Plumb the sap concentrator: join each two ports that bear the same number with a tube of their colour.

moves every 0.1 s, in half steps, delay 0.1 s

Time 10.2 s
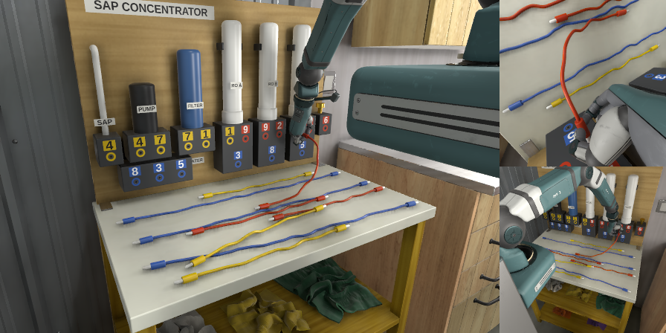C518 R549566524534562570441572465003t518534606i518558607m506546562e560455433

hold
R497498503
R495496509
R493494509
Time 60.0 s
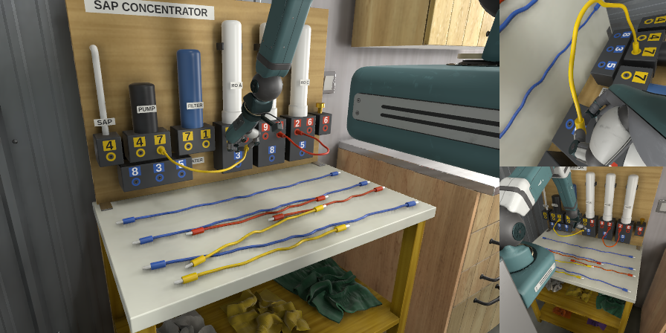C518 R496562485525570567407538496003t518534607i518558608m506545562e535437414

R430476447497468484500
R426490444498466486500t502516491i503485491
R423498446500466485500t501512494i502489494
R419508452500466485500t501509495i502491495
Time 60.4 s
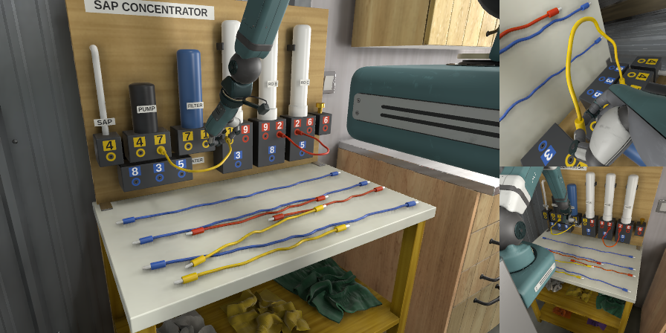C518 R481557474517568572416548474003t518534607i519558608m506545562e529435407

R419518463498468486500
R431526492499476487500t501511494i502490494
R451530518500484489500t501513493i502488493
R470526526500492494500t502514492i503487492
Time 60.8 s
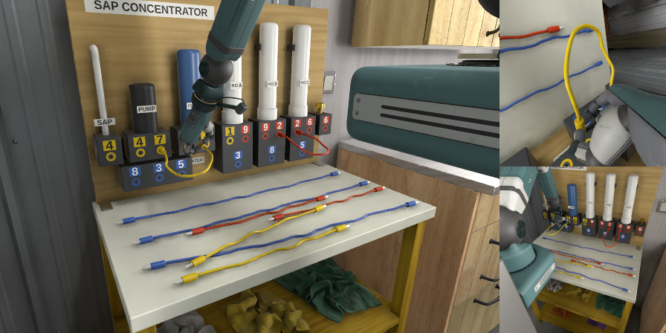C518 R465562470508567574430557457003t518534607i518558608m506545562e522443406

R484518520500496496500t502516491i503485491
R493508509t502515491i503486491
Rt502513493i503488493
Rt501509495i501492495
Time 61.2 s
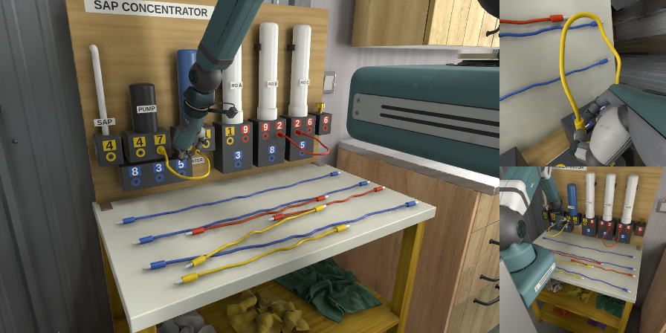C518 R463565473508567574432558455003t518534606i520558608m506545562e520448407

Rt501508496
hold
hold
R497498503500500500500
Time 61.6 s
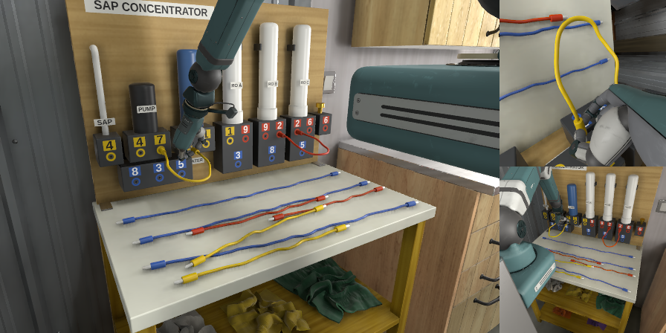C518 R463565473508567574432558455003t518534607i518558608m506545562e520448407

R493496509
R491496510
R491496510
R491496510
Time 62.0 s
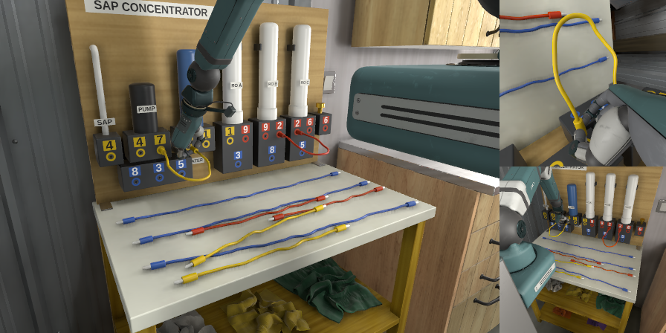C518 R461564475508567574432558455003t518534607i518558608m506545562e520449408

R494498511
R499498509
R502498506500502500500
R496500502
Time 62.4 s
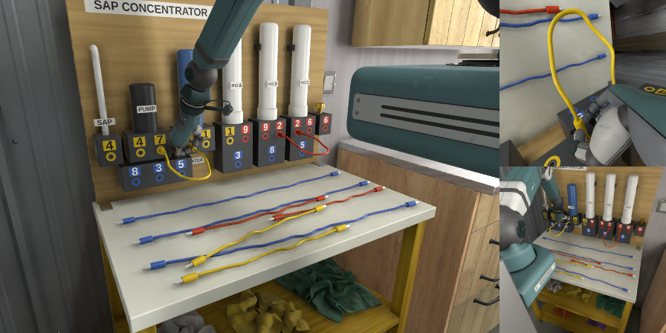C518 R461564477509567574432558455003t518534607i518558608m506545562e520450408

R491502499500500500500
R493502503t501510495i502491495m500500501
R495498509t500512494i502489494
R497500508t500511494i502490495
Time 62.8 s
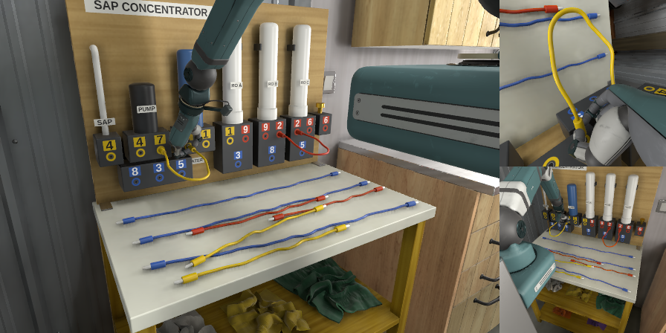C518 R459564477509567574432558455003t519533607i518558608m506545562e520451408

R496502506t500509495i502492496
R494500507t500511495i502490495
R495496509t500513493i502489493
R499496507t501514492i502487492
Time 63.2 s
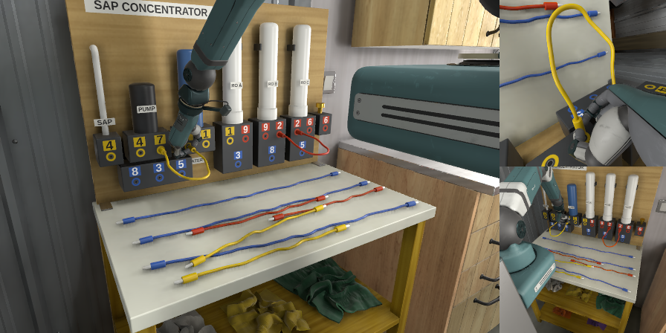C518 R459564478509567574432558455003t519534607i519557608m506545563e520452409

R500498506t501516491i503487491
Rt501517491i503485491
R498500505
Rt501517490
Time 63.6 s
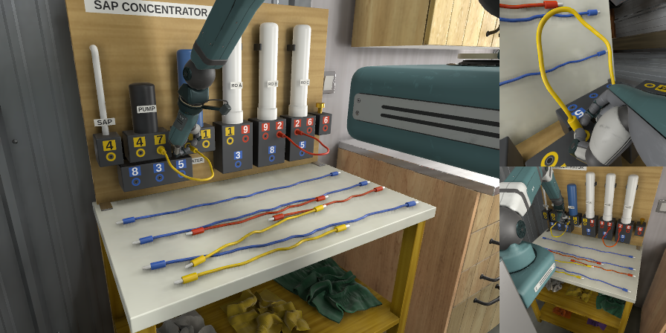C518 R459564479509567574432558455002t518535607i519557607m506545563e520452409

hold
hold
R496498500
R495494498
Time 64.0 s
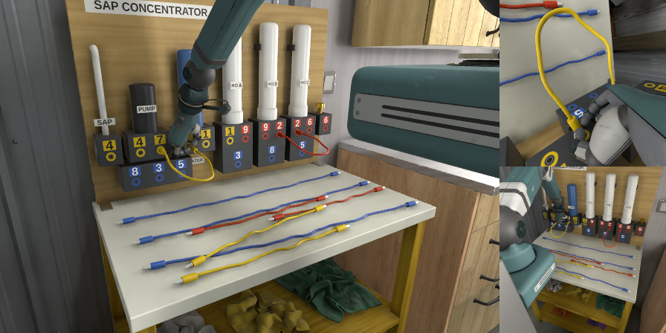C518 R459563479509567574432558455002t518535607i519557608m506545563e520452409

R493492499
R493494503
R494496507
R499500509t502512493i502489494
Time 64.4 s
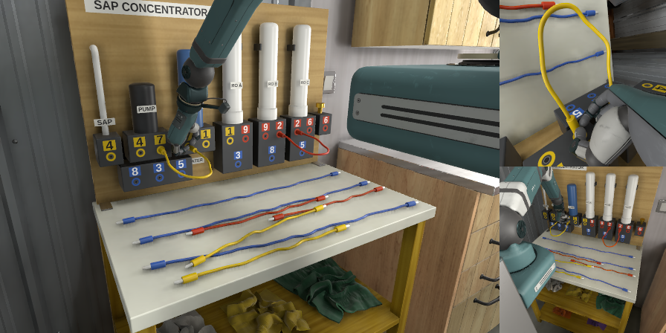C518 R458562479508567574432558455000t518541604i520551605m506545563e520452408

R498502505
R496504502t499501503i499500503m500498511
R496502502t500502502
Rt500501501i500502502
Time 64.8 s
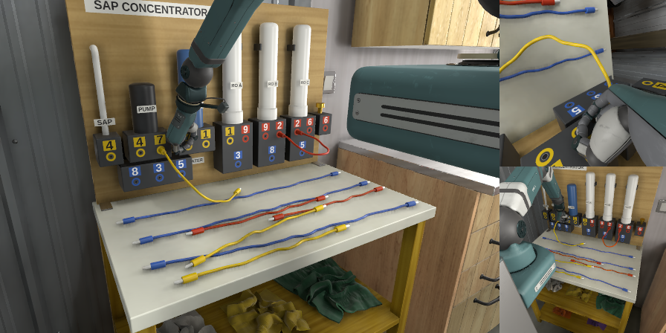C518 R457563480509567574432558455000t518540606i519551607m506543568e519454409

R501498502t501507496i501493496m500501502
Rt501504497i501494497m500500497
R500500500t500501499i500497499
R501500497i500498499m500500497
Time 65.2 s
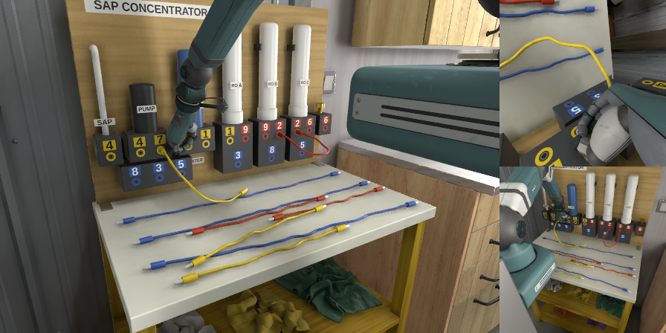C518 R457563480509567574432558455000t518541606i519551607m506543571e519454409

R503500492m500500497
R508500488
R511500485i500499499m500500498
R509500485500498500500t500501499
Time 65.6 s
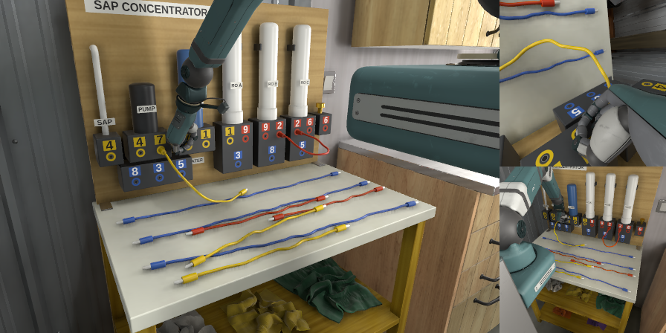C518 R458563478508567574432558455000t517540606i519551608m506543568e520451408

R507500486
R506500489
R506500493
Rm500500501
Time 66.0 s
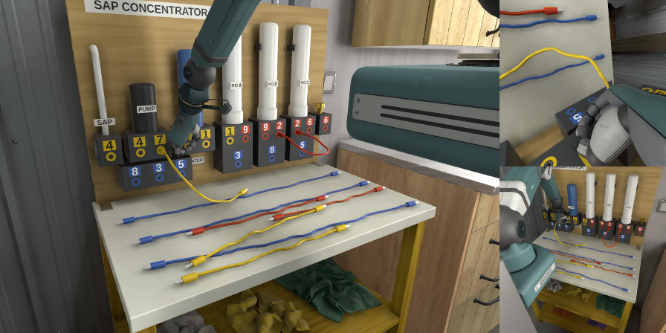C518 R460563475508567574432558455000t517540606i519552608m507543568e520449407

hold
hold
R503502501500502500500i500500499
R507504501499506503500t501497500i500504500m500500502
R515510505499512507500t500492500i499510500m500501504
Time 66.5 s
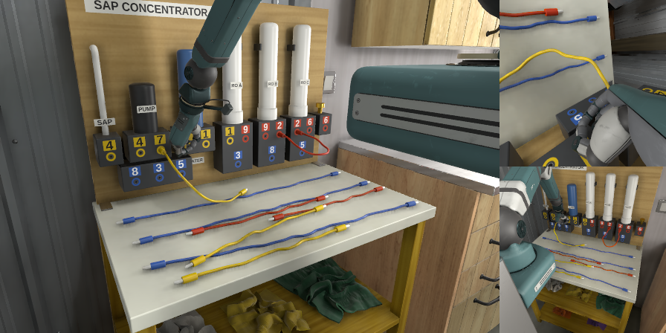C518 R461563475509567574431557456000t517540606i519553607m507543569e520449408

R522516506498518510500t500490502i498511501
R530524509497524514500t500493501m500500502
R535528511498528516500t500497500i499504500m500500502
R538528512496530517500t500499499
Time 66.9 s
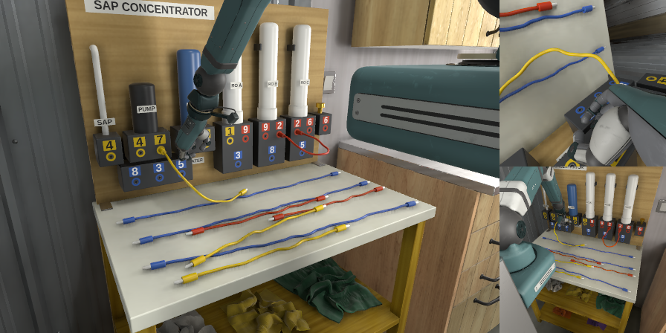C518 R468569478516570570418548470008t518531607i518564608m507544573e522450410

R540530511494532518500m500500502
R540530511495532519500
R539530514497532519500
R538528512497530519500
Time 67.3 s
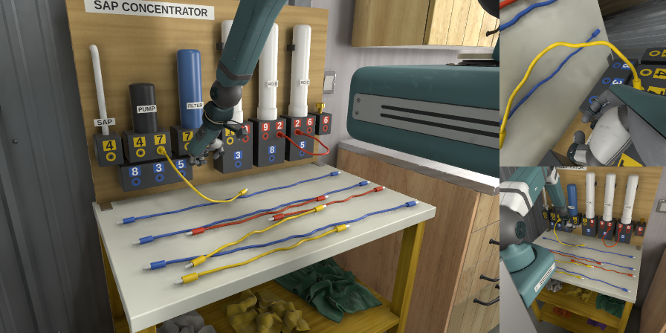C518 R475575480521574564408537487008t517531606i518564608m507544574e525452413

R540528511497530519500
R541530511497530519500
R540528513498530520500
R540528513498530520500
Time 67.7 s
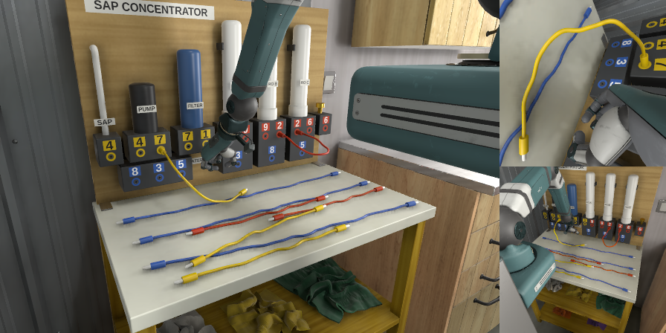C518 R485582482523580556403521511008t517531606i518564608m507544574e528455417

R540526513496530521500
R542526513496530521500
R542524513498528520500
R537520510499524518500
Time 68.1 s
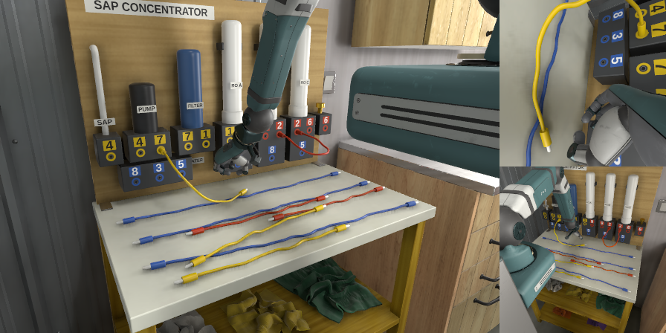C518 R493588485522585549405506532008t517531606i518564608m507544574e531459421

R528516510497520514500
R520512507498514510500
R515508505500508506500
hold
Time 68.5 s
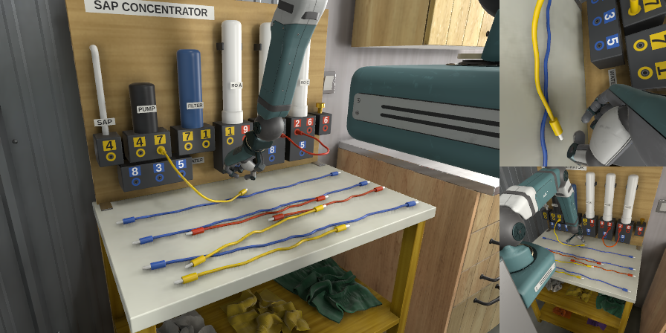C518 R497590486520586546408500540008t517531606i518564608m507544574e534462423

hold
hold
R496514502498502501500
R494530500496502502500
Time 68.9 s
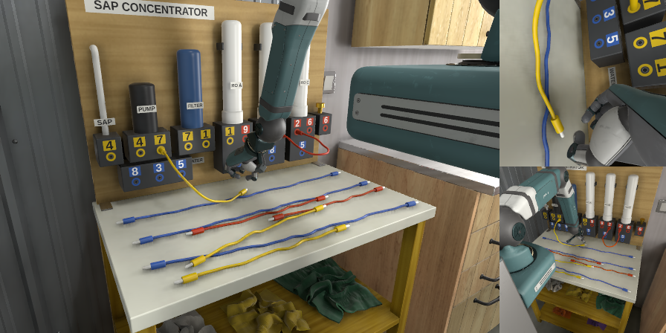C518 R497592486520587545409500541008t517531606i518564608m507544574e534463423

R492540501496502502500
R494542500496502502500
R497534499
R497522499498502501500
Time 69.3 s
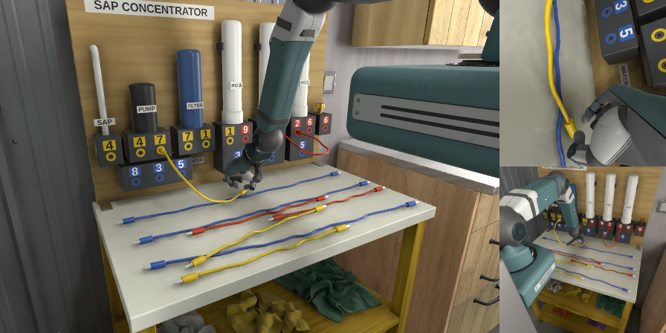C518 R496599486520588543409500542008t517531606i518564608m507544574e533471424

R490512502
R483508505500498500500
R478506509
R480506509500498500500t500501500
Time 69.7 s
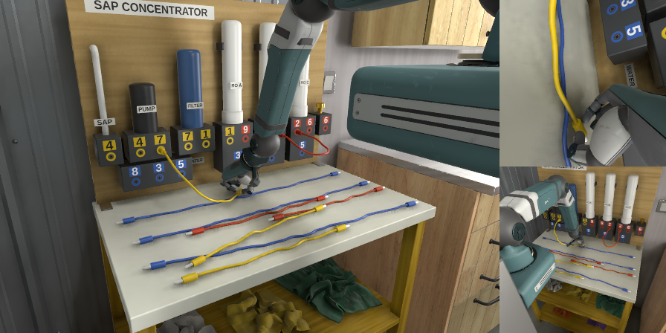C518 R493601487520588543409500541009t517530606i518564608m507544574e532474423

R487504505
hold
hold
hold
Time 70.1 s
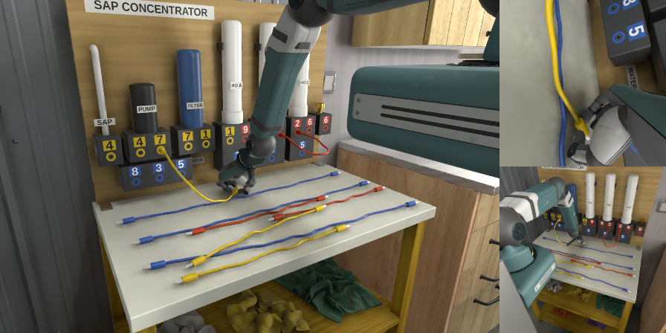C518 R491602488519588543409500541008t517531606i518564607m507544574e531475423

hold
R500502500
Ri500499501
hold
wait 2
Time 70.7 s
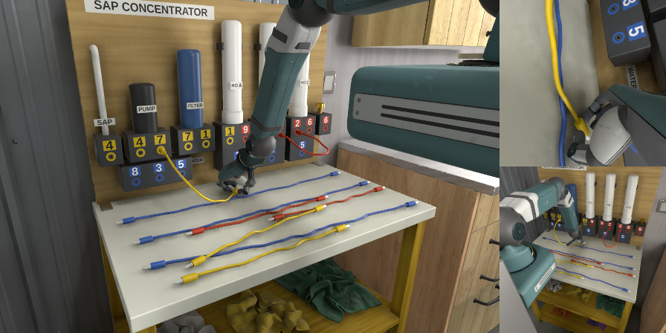C518 R491602488519588543409500541007t517531606i518563608m507544574e531475423

hold
Rt500504500i500495500
hold
hold
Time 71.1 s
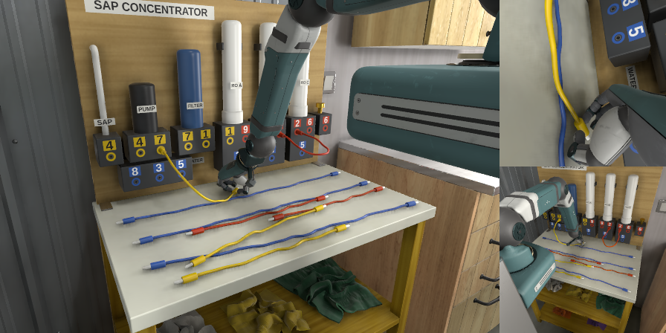C518 R491602488519588543409500541005t517533606i518561608m507544574e531475423

Rt500498500i500500499
Rt501504497i501495497m500500498
R503500501t502511493i503488493m500500497
R500486500501498497500t502516491i503485491
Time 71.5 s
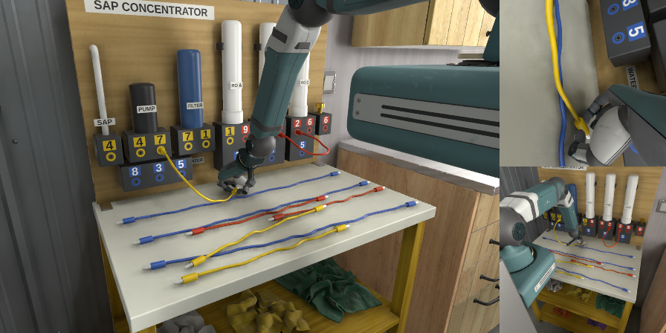C518 R491602488519588543409500541003t518534606i518559607m507544573e531475423

R500468500500496496500t501510495i502489494m500500497
R497448499500490489500t500506498i499492497m500500497
R497432499499484483500t500505499i499493497m500500497
R497420499500480478500t501506498m500500497
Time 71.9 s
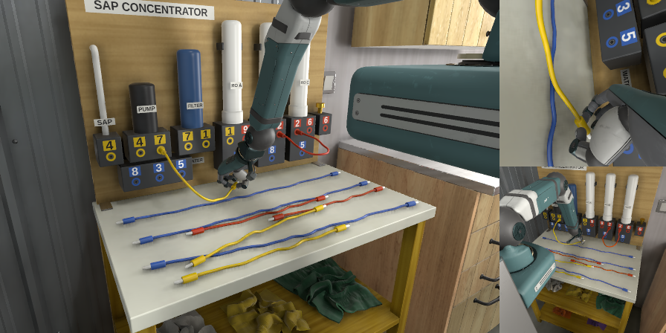C518 R491592488523587544406507534001t518535605i518559608m507544569e531465422

R497414497499476477500m500500497
R494412496496476476500t501508496i502491495m500500497
R491414493497474477500t501510495i502489494m500500497
R486418488497474477500t501511494i502488493m500500497
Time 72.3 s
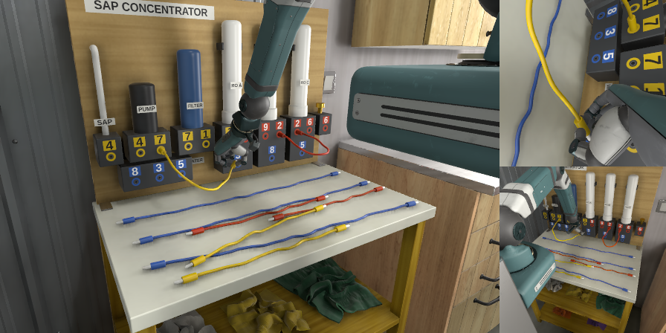C518 R490575487528583548404522519001t518535605i518558608m507544566e532449418

R481424480498472479500t502513494i503486492m500501498
R474440470497472482500t501514492i503485490m500501498
R467454462497472482500t501513494i503487492
R461472458497470484500t501511495i502488493
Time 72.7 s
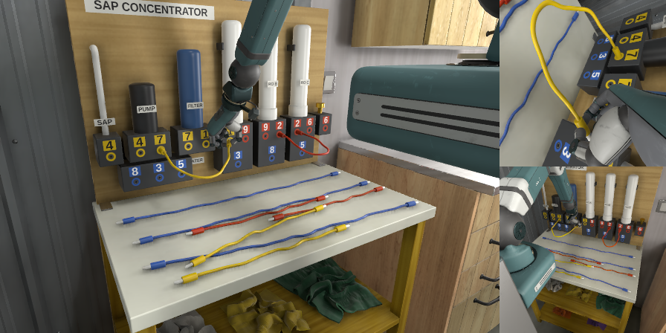C518 R484559481530579553407538495001t518535605i519558608m507545563e531439412

R459486454498470486500t501507497i501492495m500501499
R458496453498470486500t501505498i502493496
R454502452498470486500
R447510462498468486500i501493496
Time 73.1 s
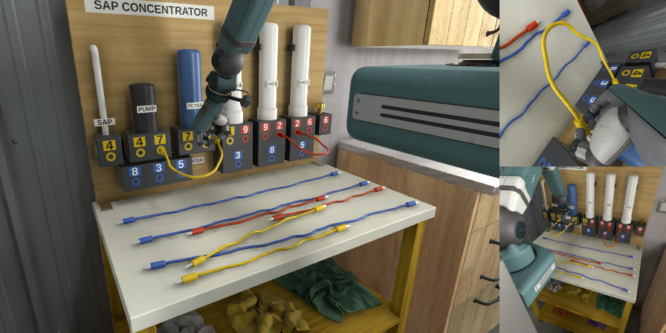C518 R475558471525577559416547475002t518535605i519558608m507546562e526438407

R446520475498470486500
R452528501498476486500t500507497m500499501
R464532522497480488500t501508496i502491494
R477526527499486492500t501510495i502490493
